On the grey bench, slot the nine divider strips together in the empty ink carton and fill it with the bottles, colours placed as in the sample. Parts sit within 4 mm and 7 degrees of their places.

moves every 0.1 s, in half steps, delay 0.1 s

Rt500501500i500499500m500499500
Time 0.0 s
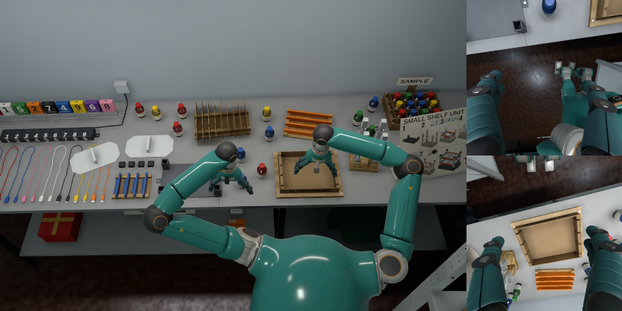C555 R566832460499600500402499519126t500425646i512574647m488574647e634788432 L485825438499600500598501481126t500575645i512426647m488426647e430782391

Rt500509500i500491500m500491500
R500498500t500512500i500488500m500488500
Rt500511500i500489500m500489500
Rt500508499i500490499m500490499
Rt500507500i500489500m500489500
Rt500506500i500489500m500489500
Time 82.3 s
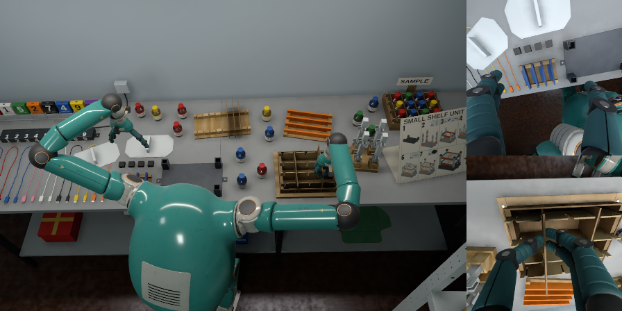C555 R579862475492600505400492499000t500493645i512508646m488507647e580803398 L382825497499600500596501473126t500575645i512426647m488426647e323782454

R500524504496500502500
R502526502496500502500
R500524502498500500500
R500522502
R500516500
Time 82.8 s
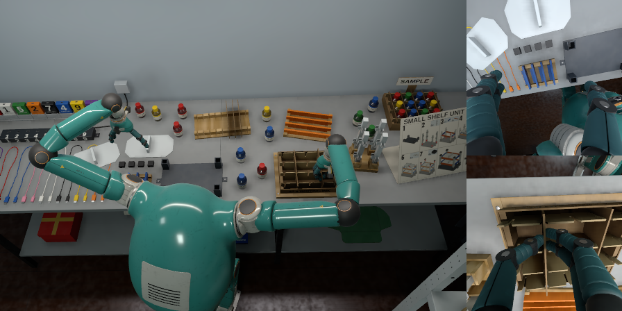C555 R579868476491600501400491500000t500493645i512508646m488507647e580804401 L382825497499600500596501473126t500575645i512426647m488426647e323782454

R500510500
R500506500
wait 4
Rt500506498i500495498m500494498
Rt500500501i500499500m500499500
Rt500498500i500502500m500502500
Rt500497500i500503500m500503500
Rt500497499i500504500m500504500
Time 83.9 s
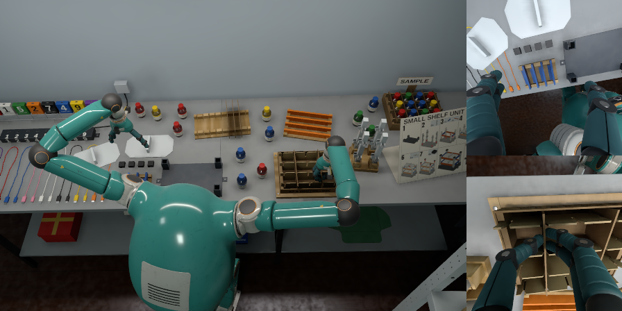C555 R579870476491600502400491499000t500491646i512509647m488508647e580804402 L382825497499600500596501473126t500575645i512426647m488426647e323782454

Ri500503500m500503500
Rt500498500i500501500
Rt500498500
R500488500
R498466502
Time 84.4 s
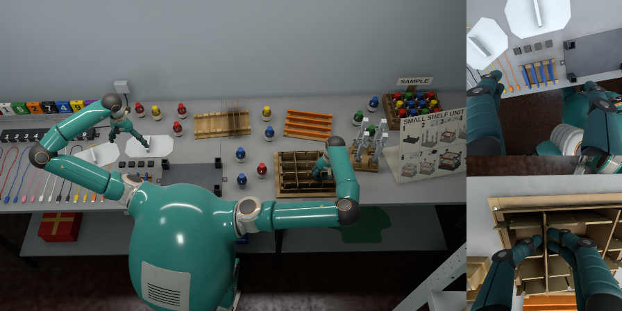C555 R579870476491600501400491499007t500488645i512512646m488512647e580804402 L382825497499600500596501473126t500575645i512426647m488426647e323782454

R484448514
R461442531
R441452546
R426470558500498498500
R418488564
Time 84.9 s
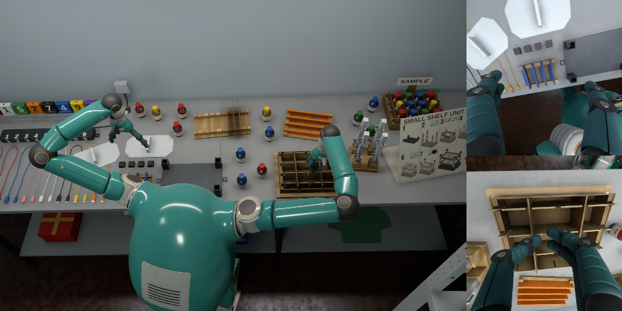C555 R572858482491600502400491499008t500487645i512512646m488512647e581803407 L382825497499600500596501473126t500575645i512426647m488426647e323782454

R416496566500498500500
R416500566e490494584
R418500566500498500500e482488588
R418500566
R416500566500498500500
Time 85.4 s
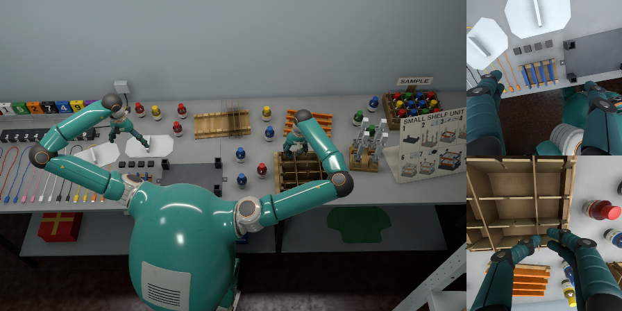C555 R549856500492600501400492497008t500487645i512512646m488512647e579802430 L382825497499600500596501473126t500575645i512426647m488426647e323782455

R416500564
R416500564500498500500
R416500566e452498587
R418502566e446494581
R418500564502498498500e440494576
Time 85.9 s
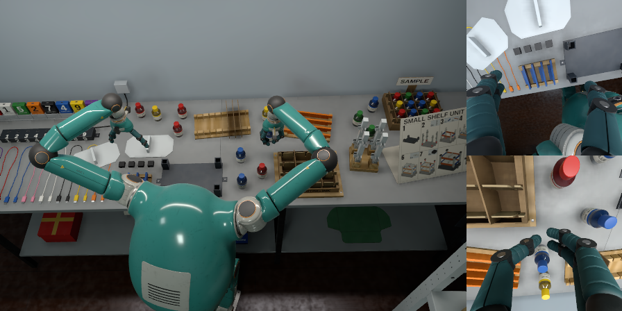C555 R525856518493600500400493496008t500487645i512512646m488512647e568802455 L382825497499600500596501473126t500575645i512426647m488426647e323782454

R416500564e434500576
R416500566500498500500e428504572
R418502566500498500500e422502566
R418502566
R416500566502498500500
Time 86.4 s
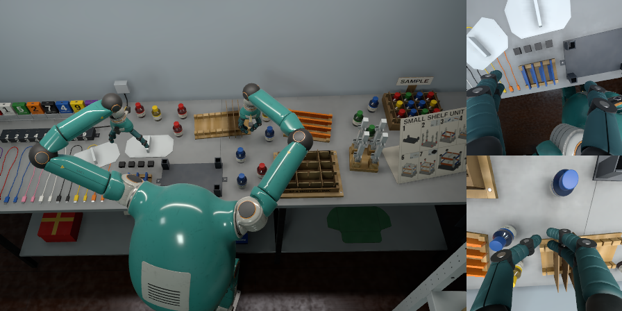C555 R502857536493600499400493494008t500487645i512512646m488512647e548802476 L382825497499600500596501473126t500575645i512426647m488426647e323782455

R420506560
R428512556
R445520543
R467524525
R488518512
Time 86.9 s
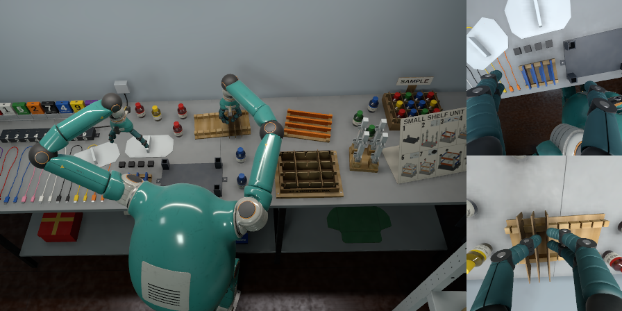C555 R481859552493600499400493493008t500487645i512512646m488512647e524806488 L382825497499600500596501473126t500575645i512426647m488426647e323782455

R498508504
hold
hold
hold
hold
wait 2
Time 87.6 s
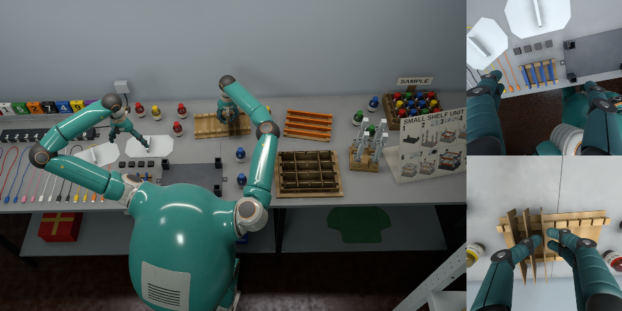C555 R480862553493600500400493493008t500487645i512512646m488512647e522808489 L382825497499600500596501473126t500575645i512426647m488426647e323782454

R500518500500498498500e496504504
R500532500e500508504
R498534500e500512504
R500528502
R500516500
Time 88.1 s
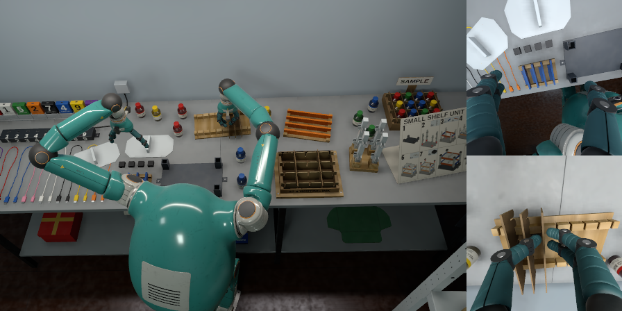C555 R480868553494600500400494493008t500487645i512512646m488512647e522809490 L382825497499600500596501473126t500575645i512426647m488426647e323782455

hold
hold
Rt500504500i500496500m500495500
Rt500505500m500494500
Rt500505500i500496500
Rt500505500i500495500m500495499
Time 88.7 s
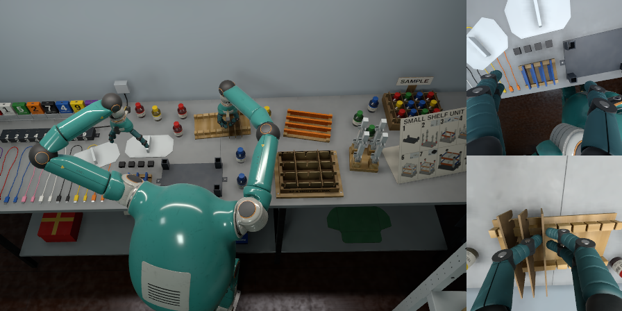C555 R480869553494600500400494493003t500489646i512510646m488509647e522810490 L382825497499600500596501473126t500575645i512426647m488426647e323782454

Rt500501500i500499500m500498499
Rt500505497i500496498m500494497
Rt500510495i500493497m500491496
Rt500514493i500491495m500489495
Rt500513494
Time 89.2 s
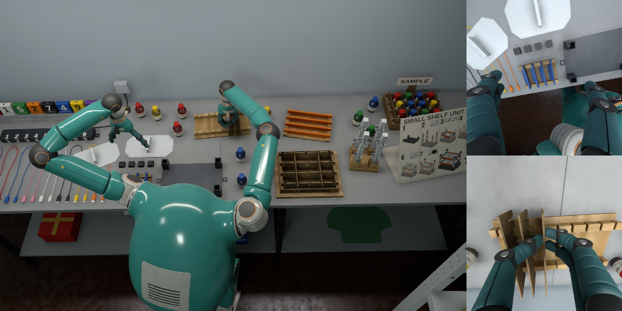C555 R480869553494600500400494493000t500491645i512508646m488507647e522810490 L382825497499600500596501473126t500575645i512426647m488426647e323782454

Ri500491496
hold
hold
R500496500
R500476500
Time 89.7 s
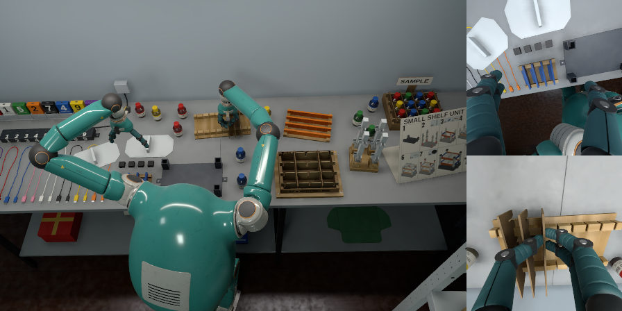C555 R480869553494600500400494493000t500492645i512507646m488507647e522810490 L382825497499600500596501473126t500575645i512426647m488426647e323782454

R502450500
R504424494
R510412484
R527420461500502500500e541450475
R544438435e577454458
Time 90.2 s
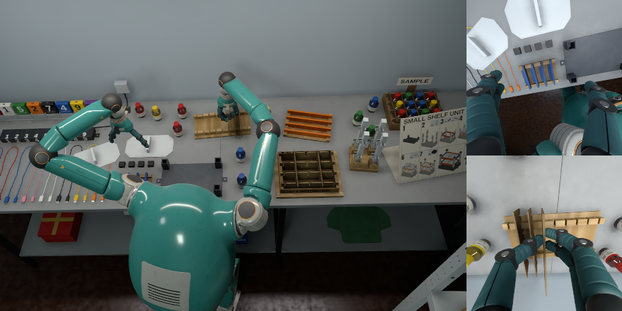C555 R481854552494600500400494493000t500492645i512507646m488507647e522803488 L382825497499600500596501473126t500575645i512426647m488426647e323782454

R556464417500502500500e595470451
R560484412500502500500e600482441
R560498410500502500500e596490435
R560500410500502500500e588494430
R560500410500502500500e580496426
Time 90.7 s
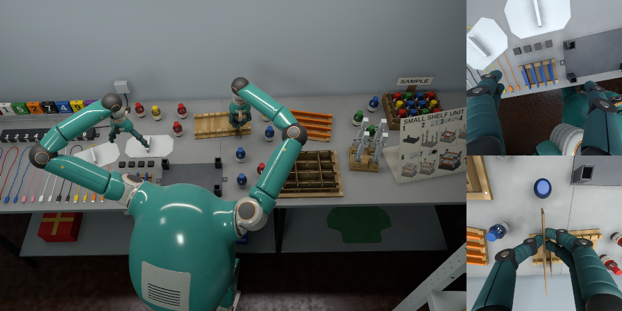C555 R496844530494600502400495494000t500492645i512507646m488507647e547795473 L382825497499600500596501473126t500575645i512426647m488426647e323782454

R560502408500502500500e574498420
R562502408500504500500e568500414
R562500410e562504410
R560500410500502500500e557506403
R560500410500502500500e549508399
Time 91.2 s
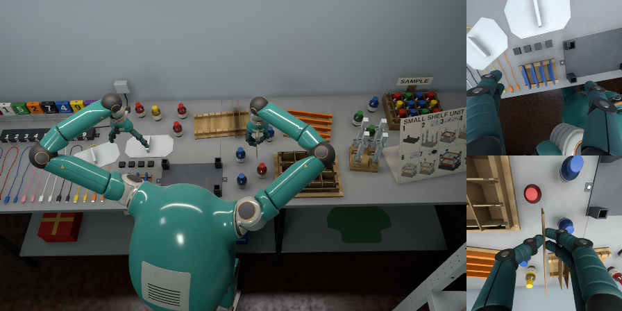C555 R513844505495600504400495497000t500492645i512507646m488507647e568795450 L382825497499600500596501473126t500575645i512426647m488426647e323782455

R560498410500502500500e541510393
R560500410500502500500e533514389
R560500410500502500500e525516383
R560502412500502500500
R554514421500502500500
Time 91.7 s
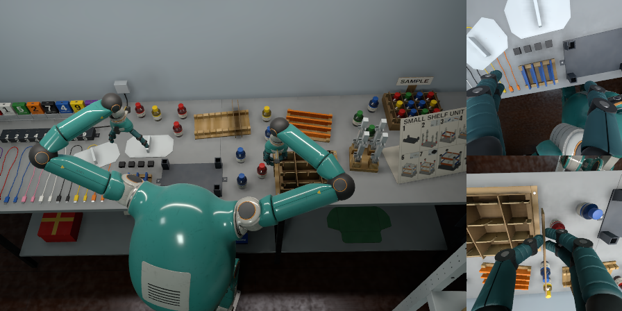C555 R530845479495600506400495499000t500492645i512507646m488507647e579798419 L382825497499600500596501473126t500575645i512426647m488426647e323782454

R546528435500502500500
R527532459
R510530482
R502520498
hold
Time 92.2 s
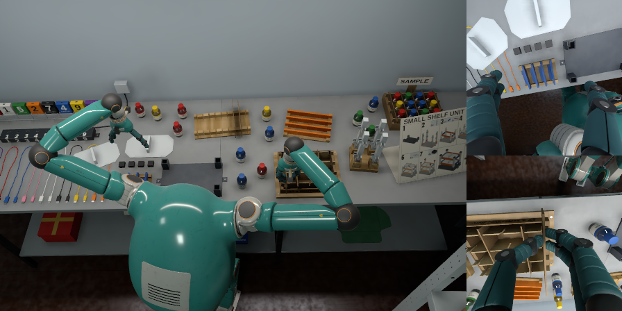C555 R540851465495600506400495500000t500492645i512507646m488507647e579803397 L382825497499600500596501473126t500575645i512426647m488426647e323782455

R500500500
hold
hold
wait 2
R500500516
R501502532500498502500
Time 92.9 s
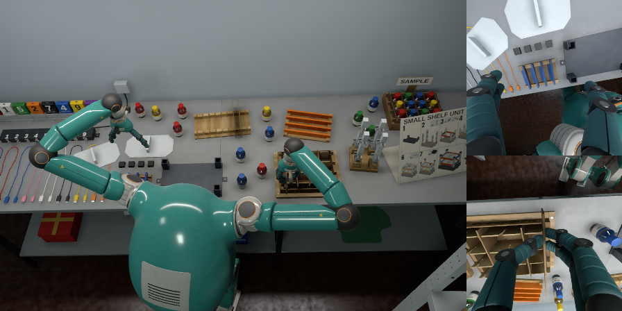C555 R540852465495600506400495500000t500492645i512507646m488507647e579803397 L382825497499600500596501473126t500575645i512426647m488426647e323782455

R501504540
R501504540502498502500
R501508534
R501516526
R500524514
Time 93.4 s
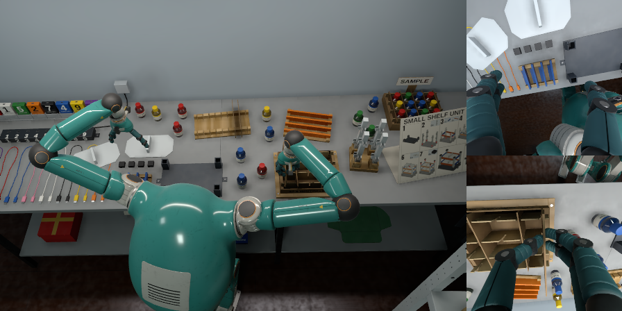C555 R540853475493600506400493499000t500492645i512507646m488507647e580802406 L382825497499600500596501473126t500575645i512426647m488426647e323782455

R500528504
R500524500
R500518498
R500512496
R500506496
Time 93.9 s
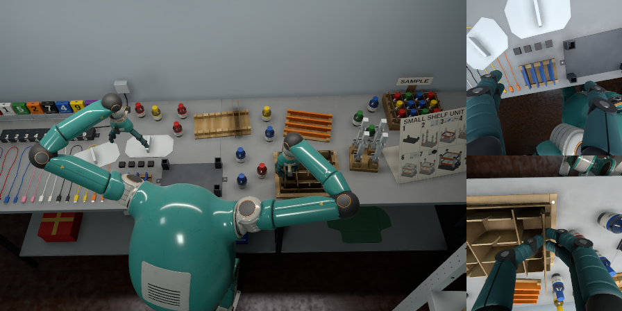C555 R540859476493600507400493499000t500492645i512507646m488507647e580802408 L382825497499600500596501473126t500575645i512426647m488426647e323782455

R500506498498500500500
R500512500
R500518502496500502500
R500520504494500502500
R500522504494500500500
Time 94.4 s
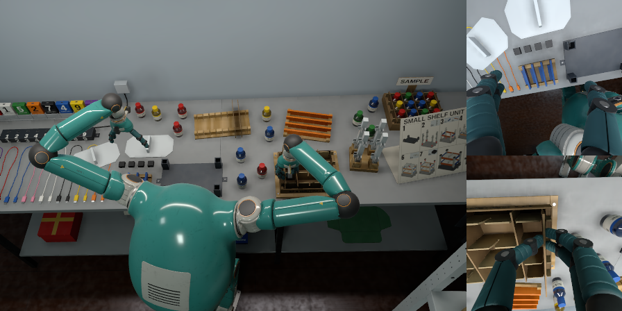C555 R540863476493600505400493499000t500492645i512507646m488507647e581803408 L382825497499600500596501473126t500575645i512426647m488426647e323782455

R500524502
R500524500498500500500
R500522500
R500518502
R500512500
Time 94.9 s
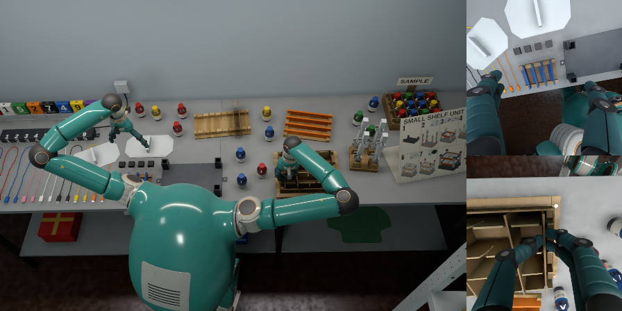C555 R540869477492600501400492499000t500492645i512507646m488507647e581804411 L382825497499600500596501473126t500575645i512426647m488426647e323782455

R500506500
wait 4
Rt500506497i500495498m500495498
Rt500500501i500499500m500499500
Rt500498500i500502500m500502500
Rt500497500i500503500m500503500
Rt500497499i500504500m500504500
hold
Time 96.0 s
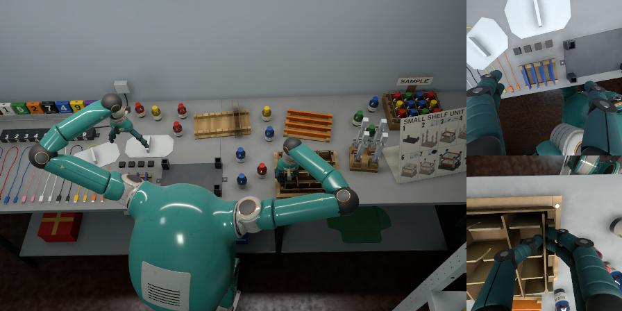C555 R540870477493600501400493499002t500490646i512509646m488509647e581804411 L382825497499600500596501473126t500575645i512426647m488426647e323782455

Ri500501500m500503500
Rt500499500i500501500
R498486500
R498464502
R490448518
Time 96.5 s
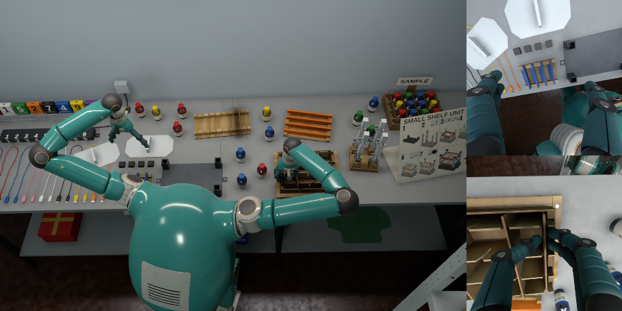C555 R540869477492600501400492499007t500487645i512512646m488512647e581804411 L382825497499600500596501473126t500575645i512426647m488426647e323782455

R471442543e495484554
R456452569500498498500
R446472583
R440488588498498500500
R440496590
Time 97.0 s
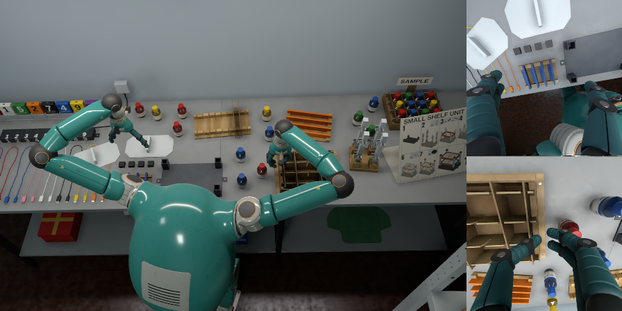C555 R531857490493600501400493498008t500487645i512512646m488512647e578800429 L382825497499600500596501473126t500575645i512426647m488426647e323782455

R440500590500498500500
R440502590e449496597
R440502590502498500500e442492590
R440500588502498498500e438500586
R440500588502498498500e432504582
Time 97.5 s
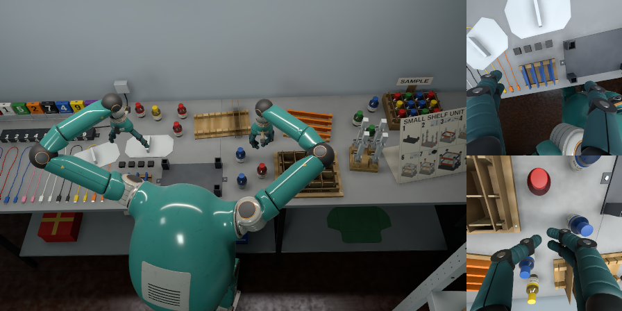C555 R514857515493600500400493496008t500487645i512512646m488512647e565799458 L382825497499600500596501473126t500575645i512426647m488426647e323782455

R440502590502498500500
R438500590500498500500
R438500590500498500500
R442506586502498500500
R450514579
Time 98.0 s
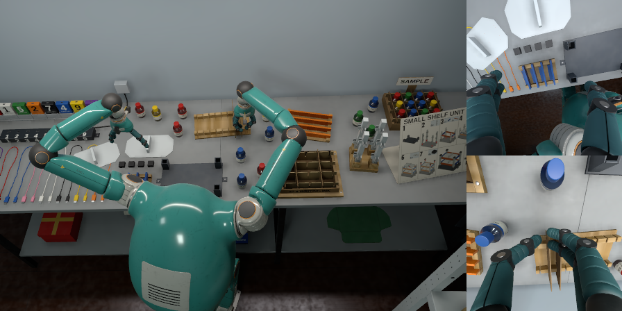C555 R496857540494600499400493494008t500487645i512512646m488512647e542802480 L382825497499600500596501473126t500575645i512426647m488426647e323782455

R462520561502498500500e425516536
R477524535
R490520516
hold
R502502502
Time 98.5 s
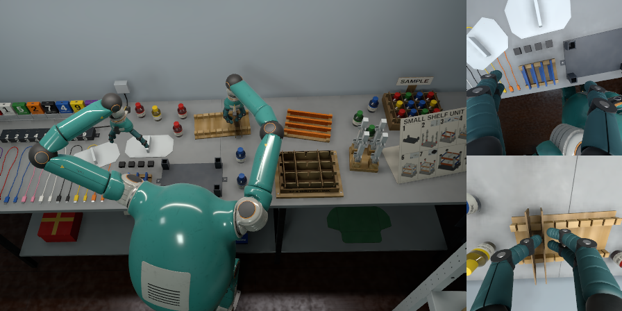C555 R487862554494600499400493493008t500487645i512512646m488512647e525807488 L382825497499600500596501473126t500575645i512426647m488426647e323782455

hold
hold
hold
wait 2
R500514498500500498500
R498530498
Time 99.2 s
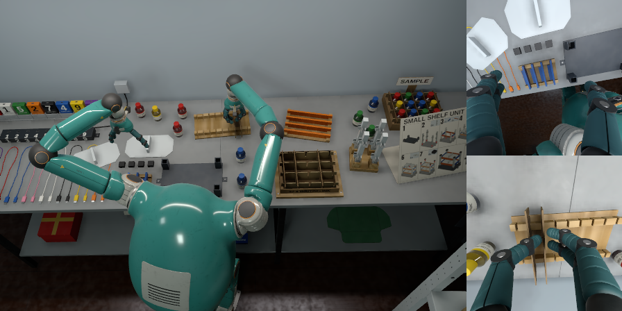C555 R487862554494600500400494493008t500487645i512512646m488512647e525807488 L382825497499600500596501473126t500575645i512426647m488426647e323782455

R498532500
R500526502
R500514500
hold
R500500500
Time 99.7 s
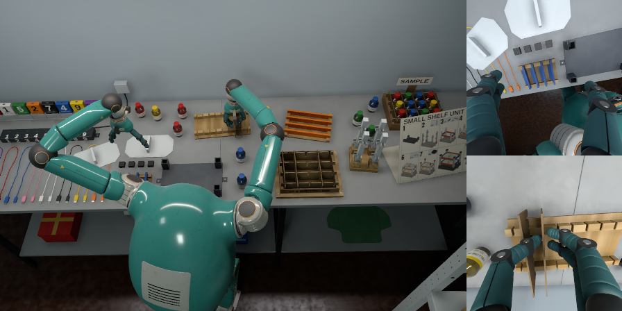C555 R487869554494600500400494493008t500487645i512512646m488512647e526810489 L382825497499600500596501473126t500575645i512426647m488426647e323782455

hold
hold
Rt500504500i500496500m500494499
hold
Rt500504500i500496500m500495500
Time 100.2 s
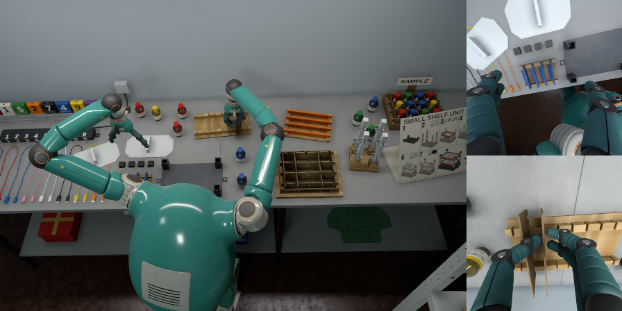C555 R487869554494600500400494493005t500489645i512511646m488510647e526810489 L382825497499600500596501473126t500575645i512426647m488426647e323782455

Rt500504500i500495500m500496500
Rt500499500i500495500m500501500
Rt500503499i500498499m500498499
Rt500508496i500496497m500494497
Rt500513494i500493496m500490496
